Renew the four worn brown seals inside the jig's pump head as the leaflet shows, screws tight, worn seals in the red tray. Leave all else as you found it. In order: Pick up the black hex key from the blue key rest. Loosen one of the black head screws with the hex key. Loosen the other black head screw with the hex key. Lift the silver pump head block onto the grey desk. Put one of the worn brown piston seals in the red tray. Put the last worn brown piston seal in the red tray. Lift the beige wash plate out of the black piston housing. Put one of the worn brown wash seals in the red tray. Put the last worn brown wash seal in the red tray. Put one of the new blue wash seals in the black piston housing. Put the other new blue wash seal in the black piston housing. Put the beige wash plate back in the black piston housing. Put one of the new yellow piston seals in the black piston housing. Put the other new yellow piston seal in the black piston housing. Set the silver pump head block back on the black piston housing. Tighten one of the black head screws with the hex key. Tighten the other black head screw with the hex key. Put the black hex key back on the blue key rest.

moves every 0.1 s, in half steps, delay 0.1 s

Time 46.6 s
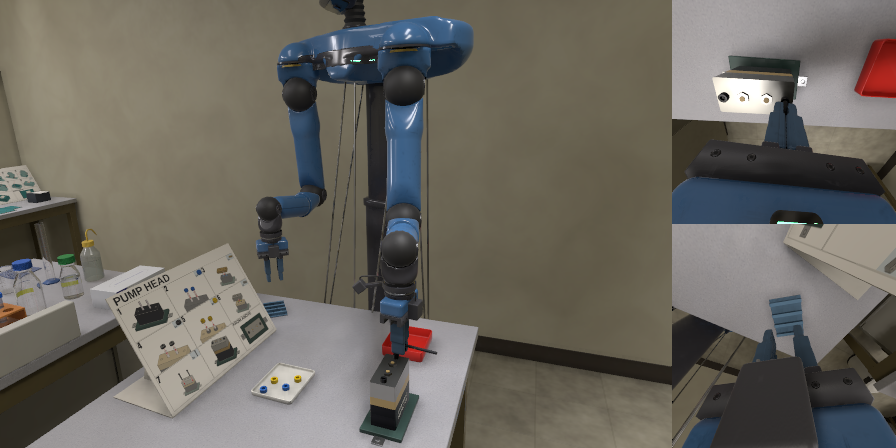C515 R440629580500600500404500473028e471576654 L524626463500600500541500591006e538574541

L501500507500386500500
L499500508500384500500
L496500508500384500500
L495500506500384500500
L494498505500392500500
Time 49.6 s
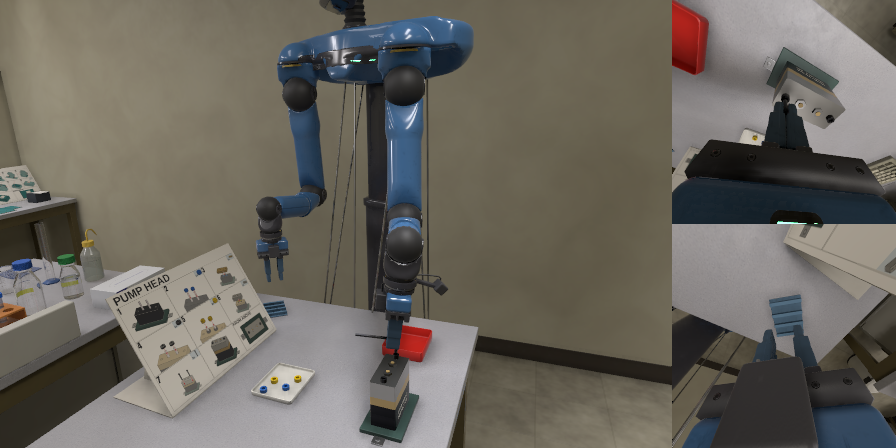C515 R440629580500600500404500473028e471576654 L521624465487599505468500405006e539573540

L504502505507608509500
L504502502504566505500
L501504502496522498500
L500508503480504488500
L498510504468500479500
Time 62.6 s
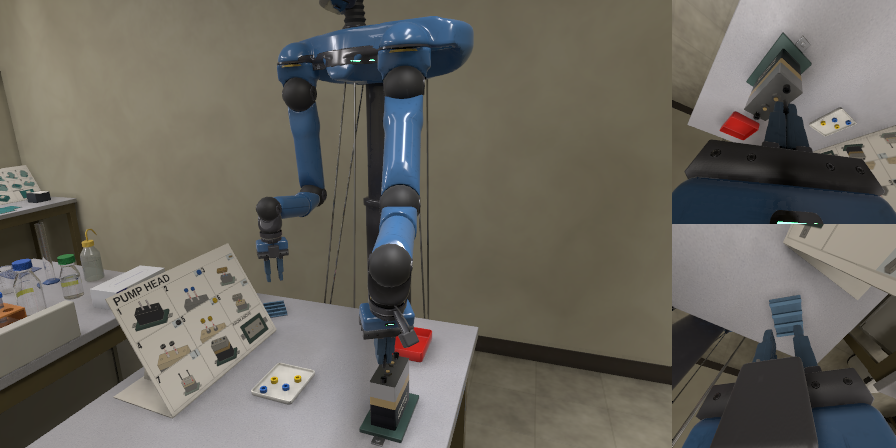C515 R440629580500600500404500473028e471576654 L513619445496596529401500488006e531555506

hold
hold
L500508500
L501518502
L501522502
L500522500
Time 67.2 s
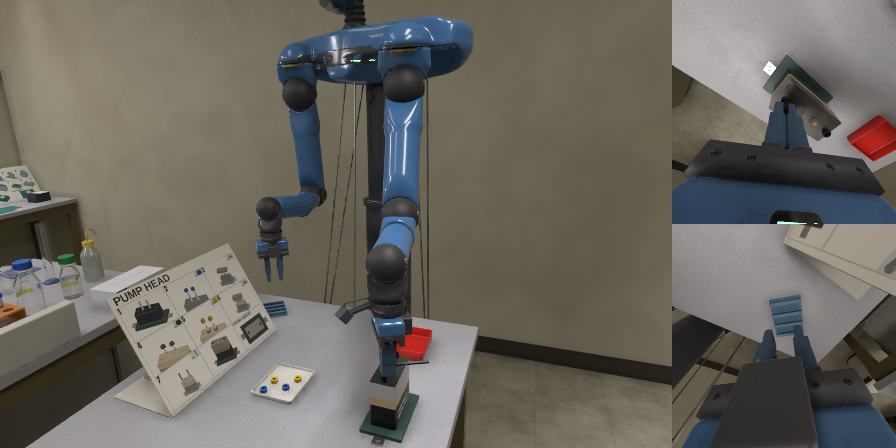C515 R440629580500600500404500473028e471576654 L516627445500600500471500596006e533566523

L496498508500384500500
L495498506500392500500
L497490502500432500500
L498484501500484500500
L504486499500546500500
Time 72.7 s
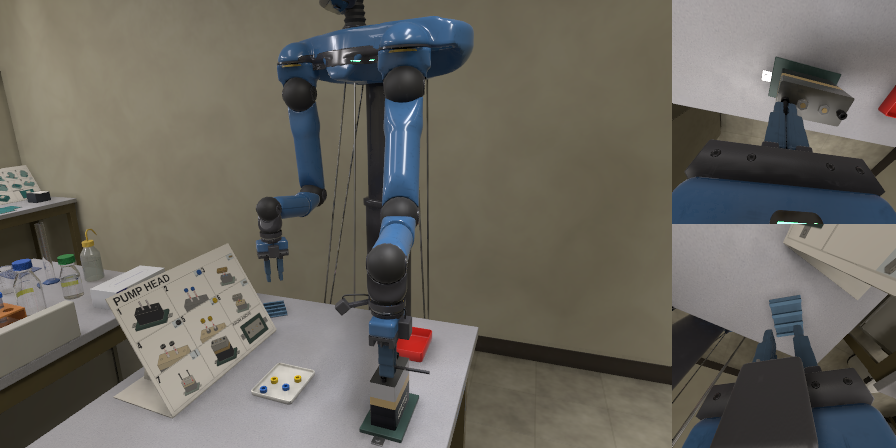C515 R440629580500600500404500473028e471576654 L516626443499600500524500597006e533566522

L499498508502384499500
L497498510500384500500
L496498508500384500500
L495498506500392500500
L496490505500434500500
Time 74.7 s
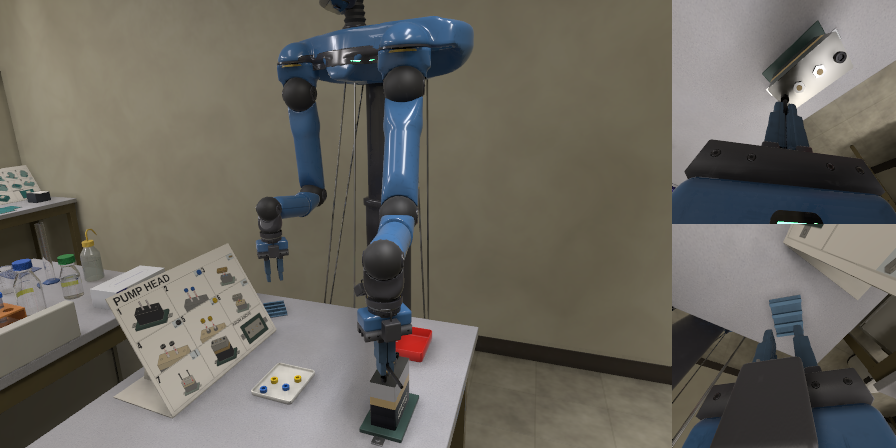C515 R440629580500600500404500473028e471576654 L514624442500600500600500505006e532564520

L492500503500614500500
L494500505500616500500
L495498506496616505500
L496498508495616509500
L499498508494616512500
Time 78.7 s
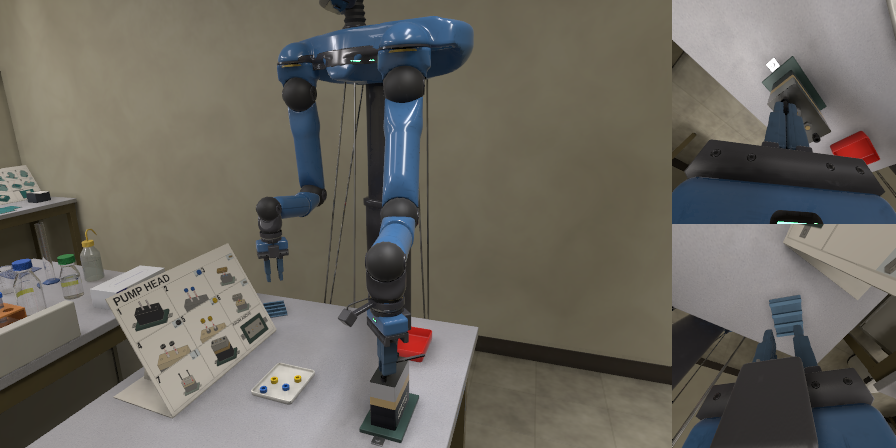C515 R440629580500600500404500473028e471576654 L515626445500600500450500587006e533567524

L495496506502392499500
L496490505502434499500
L500484503500486500500
L503488500500544500500
L506494495500592500500
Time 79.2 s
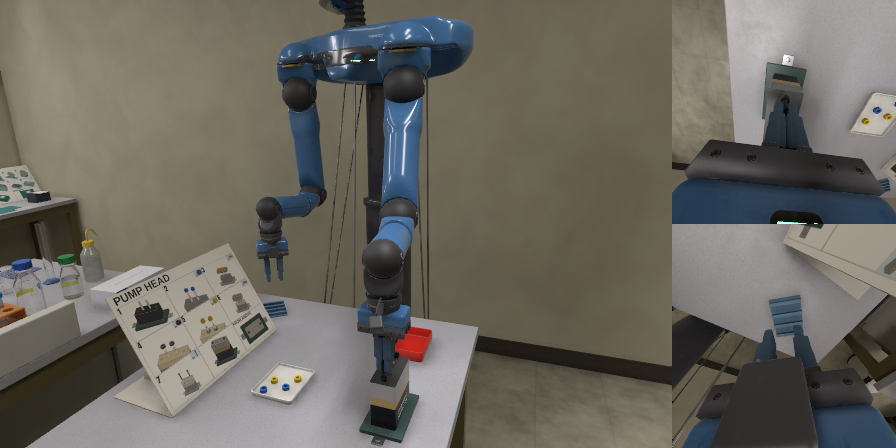C515 R440629580500600500404500473028e471576654 L515624446500600500412500547006e533567524

L507498492500612500500
L504500492500614500500
L501500492500616500500
L501498492500616500500
L499498493500616500500
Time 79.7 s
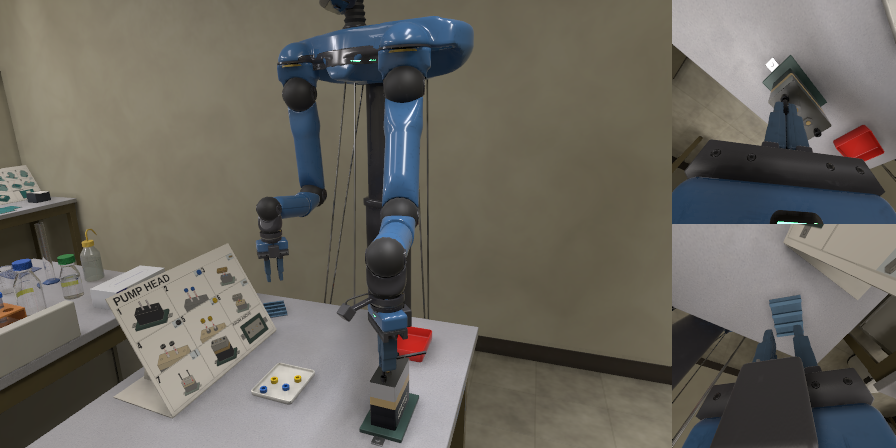C515 R440629580500600500404500473028e471576654 L516624444500600500498500600006e533566522

L497498492500616500500
L495500494500616500500
L495500494500616500500
L494500495500616500500
L490498497502616499500
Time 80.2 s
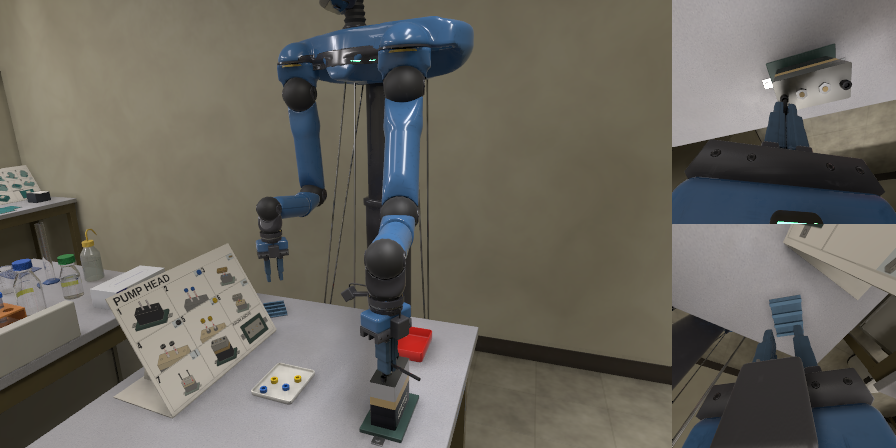C515 R440629580500600500404500473028e471576654 L515624442500600500588500547006e532565520

L490498500502616499500
L491498502500616500500
L492500503500616500500
L494500505498616501500
L495498506496616505500
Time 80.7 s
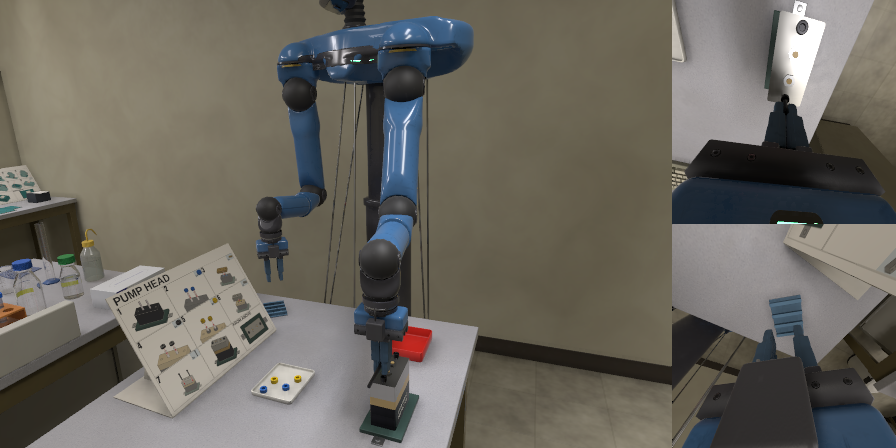C515 R440629580500600500404500473028e471576654 L512624442500600500582500442006e531565520

L496498508495616509500
L499498508495614514500
L502500509498614514500
L502500506501616514500
L502500506503616513500
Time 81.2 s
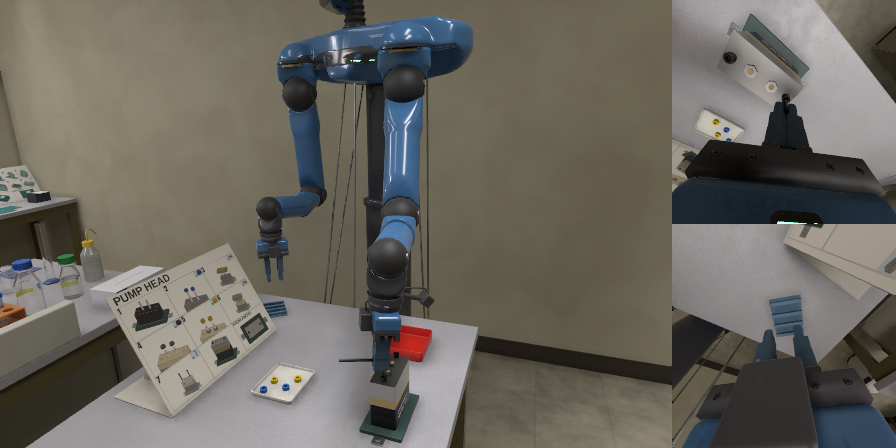C515 R440629580500600500404500473028e471576654 L512624444489599502486500401006e534565521

L504502505507616512500
L506502505507608509500
L504502502504566505500
L501506502496524498500
L500508503480504488500
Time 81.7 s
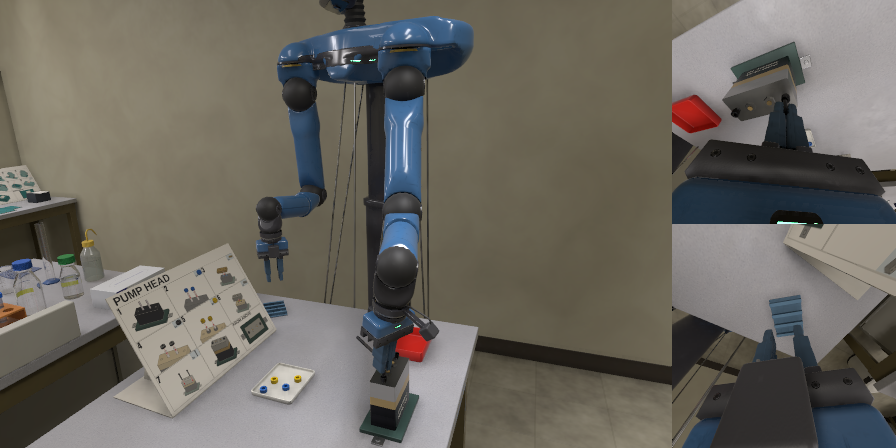C515 R440629580500600500404500473028e471576654 L513625445489598516417500445006e533561515

L496508505467500480500
L498506504476500486500
hold
L501502502502498499500
hold
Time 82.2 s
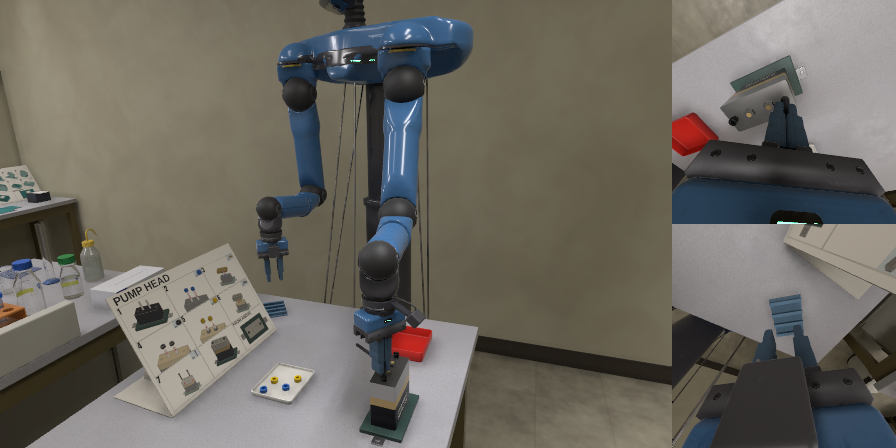C515 R440629580500600500404500473028e471576654 L512626446500600499416500446006e532566524

hold
L499498498500452500500
L496498495500402500500
L495498494500384500500
L497498492500384500500
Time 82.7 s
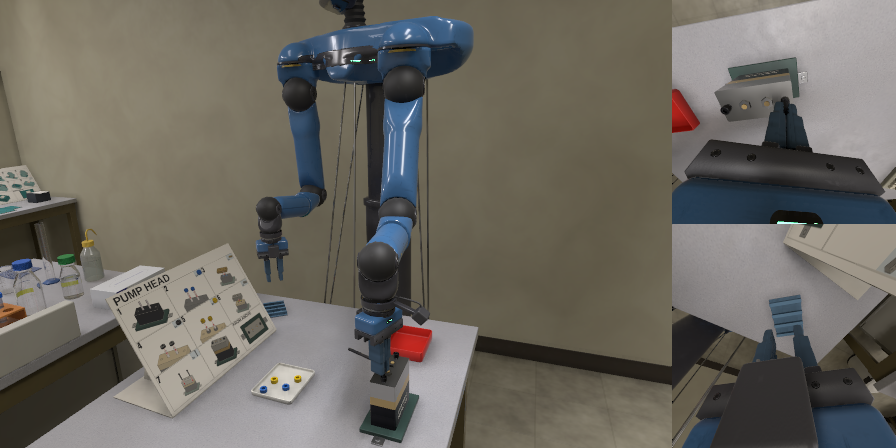C515 R440629580500600500404500473028e471576654 L512626445500600500450500413006e531566522

L499498493500384500500
L501498492500384500500
L502498493500384500500
L505498494500384500500
L506498495500386500500
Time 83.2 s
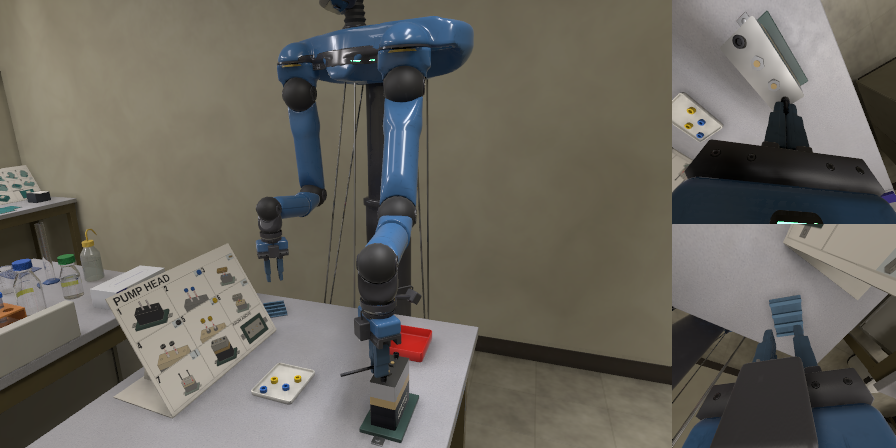C515 R440629580500600500404500473028e471576654 L512626443500600500555500417006e531564520

L508498497500384500500
L509498498500384500500
L509498498500384500500
L508498501502384499500
L510498503502384499500
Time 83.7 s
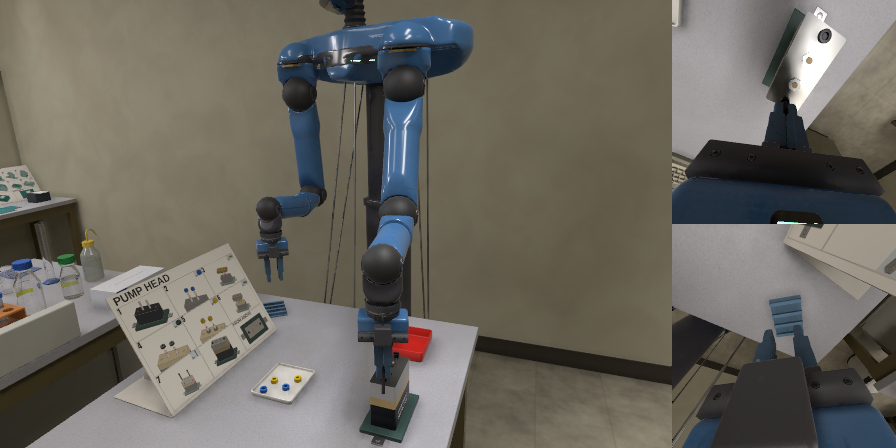C515 R440629580500600500404500473028e471576654 L514626442500600500599500512006e532564520

L508498504500386500500
L508498507499384498500
L506498508499384498500
L505498509500384500500
L502498509500384500500
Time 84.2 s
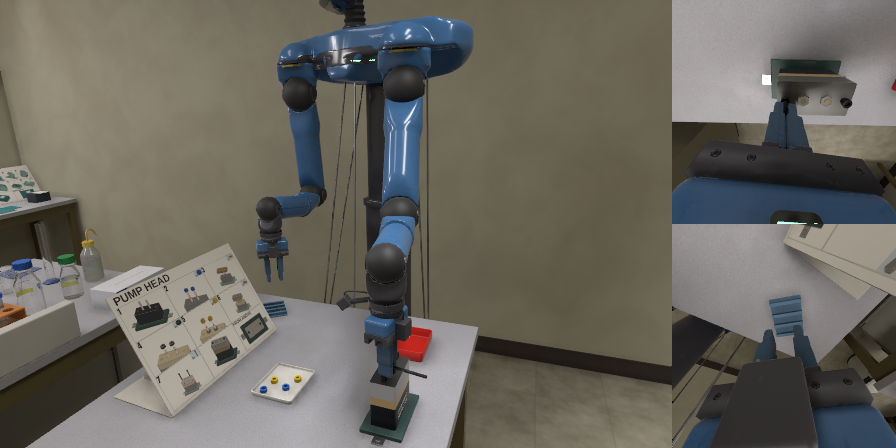C515 R440629580500600500404500473028e471576654 L515626443500600500535500594006e533566522

L500498510500386500500
L499498508500386500500
L496498508500384500500
L496498508500384500500
L495498506500392500500
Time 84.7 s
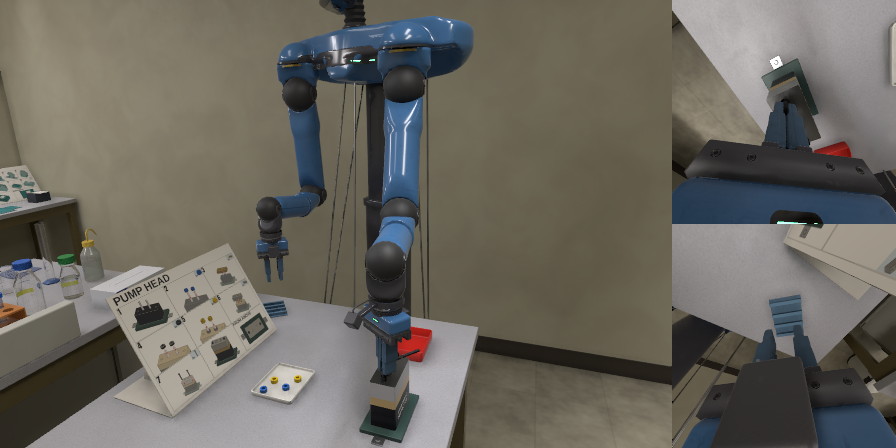C515 R440629580500600500404500473028e471576654 L515626445500600500441500581006e533567523

L495490504502432499500
L498484501500484500500
L504486499501546502500
L508494497501594502500
L505498494500612500500
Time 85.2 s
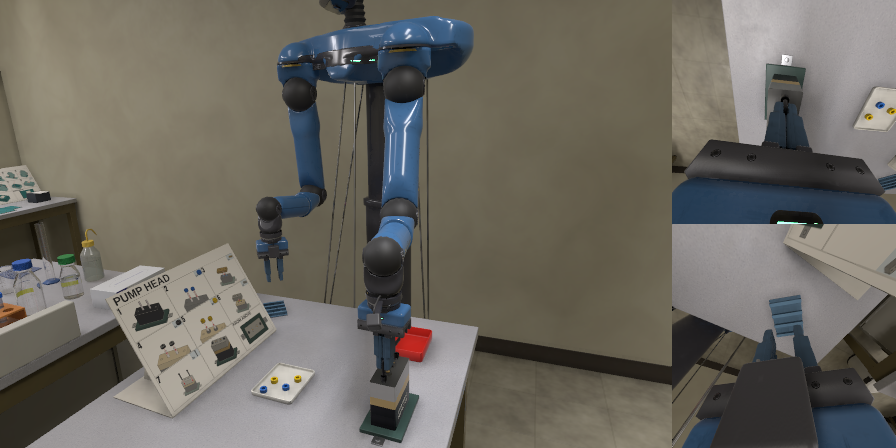C515 R440629580500600500404500473028e471576654 L515623446500600500422500563006e533566523

L504500492500614500500
L501500492500614500500
L501500492500616500500
L499500493500616500500
L497498492500614500500
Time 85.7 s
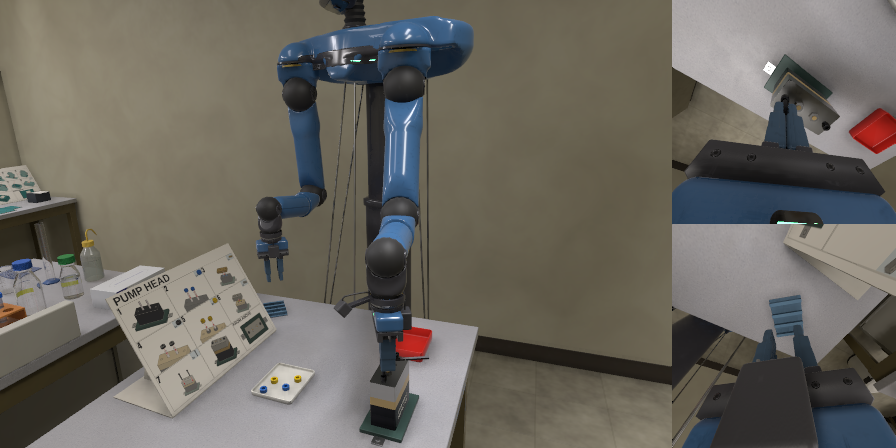C515 R440629580500600500404500473028e471576654 L516624444500600500509500600006e533566522

L495498494500616500500
L495500494500616500500
L494500495500616500500
L490498497500616500500
L490498500500616500500
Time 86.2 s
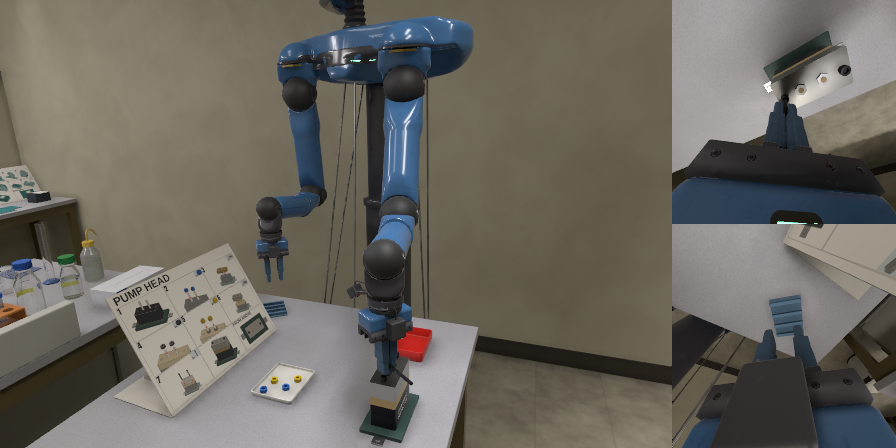C515 R440629580500600500404500473028e471576654 L514624442500600500596500526006e532564520

L491500502500616500500
L492500503500616500500
L494498505500616500500
L496498508496614505500
L496498508495614509500
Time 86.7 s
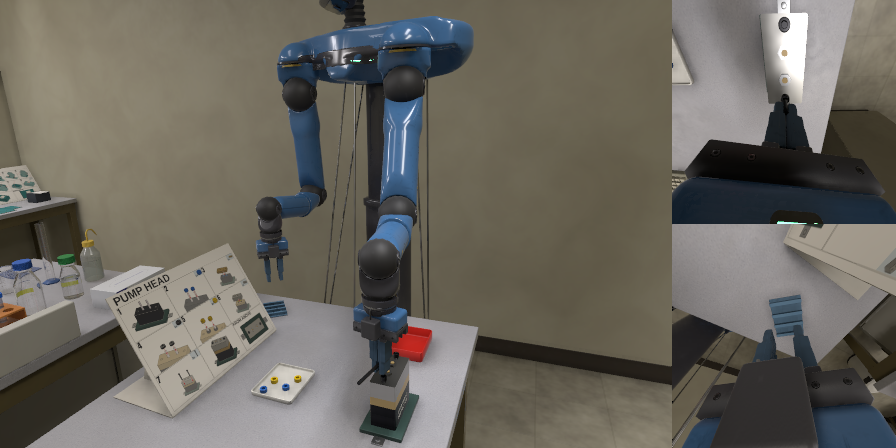C515 R440629580500600500404500473028e471576654 L512623442499600500567500426006e532565521

L499498508494616512500
L502500509498616514500
L503500508501616514500
L502500506505616514500
L504502505507616512500
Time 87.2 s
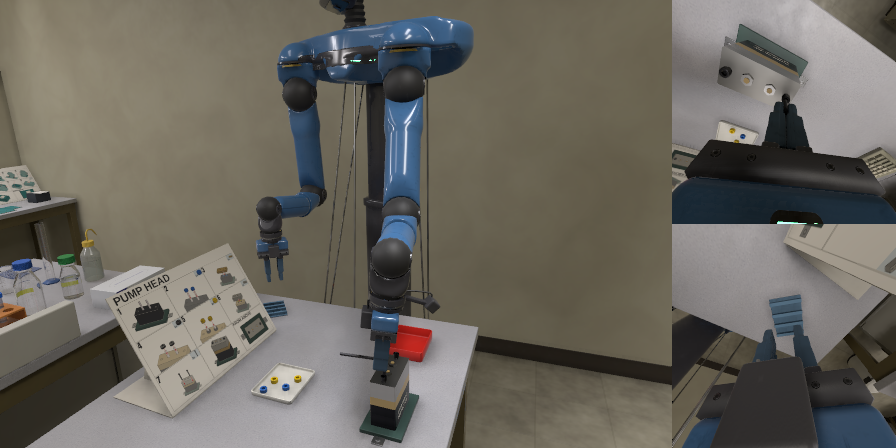C515 R440629580500600500404500473028e471576654 L512623445488599505464500407006e534564519

L505502504507608509500
L504502502504566505500
L501504502496524498500
L500508503480504488500
L498510504467500480500
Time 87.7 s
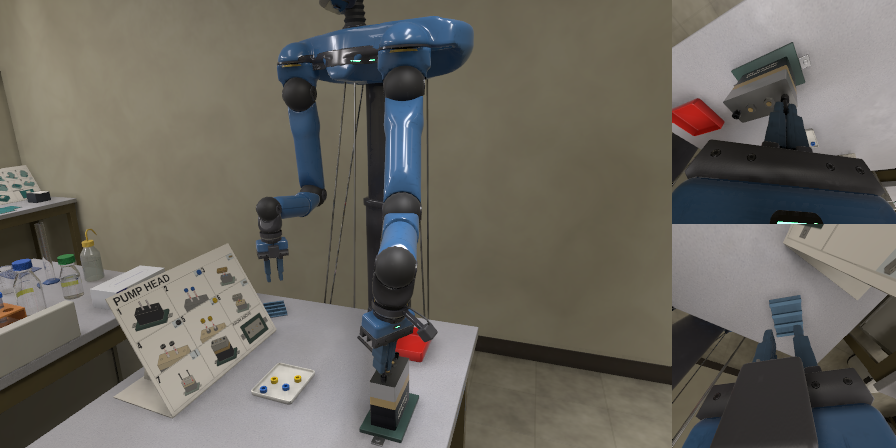C515 R440629580500600500404500473028e471576654 L513625445491599514416500446006e532563517

L498506504476498486500
hold
L500500500502500499500
hold
hold
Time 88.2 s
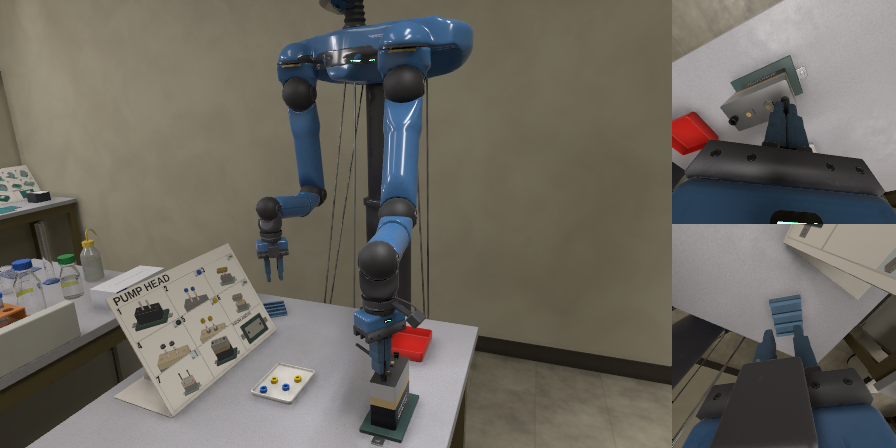C515 R440629580500600500404500473028e471576654 L512626446500600500416500446006e532566523

L499498498498454501500
L496498495498408501500
L495500494500392500500
L497500492502392499500
L499500493500392500500
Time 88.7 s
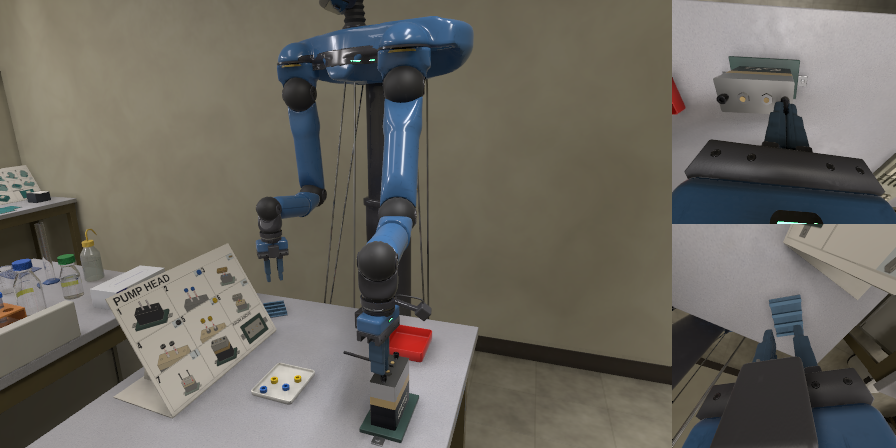C515 R440629580500600500404500473028e471576654 L511626445500600500457500410006e531566522

L499498493498392501500
L502498493500392500500
L504498492500392500500
L505498494500392500500
L506498495500392500500
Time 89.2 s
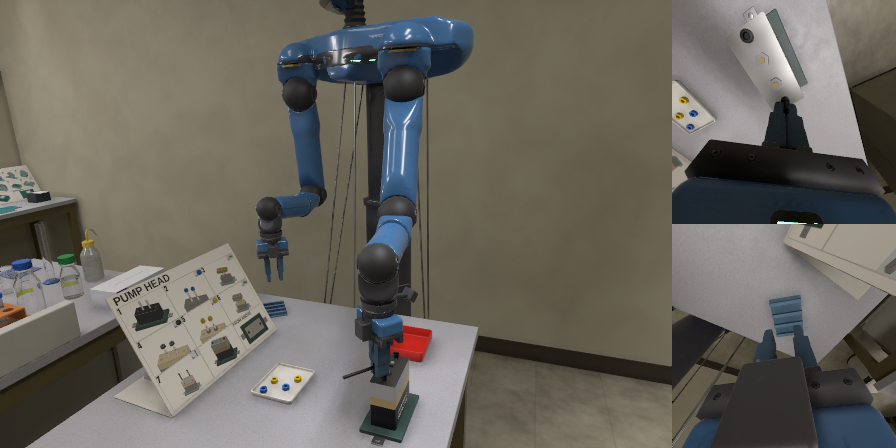C515 R440629580500600500404500473028e471576654 L512626443500600500563500423006e531564520

L508498497500392500500
L509498498500392500500
L507498499500392500500
L508498501499392498500
L508498504500392500500
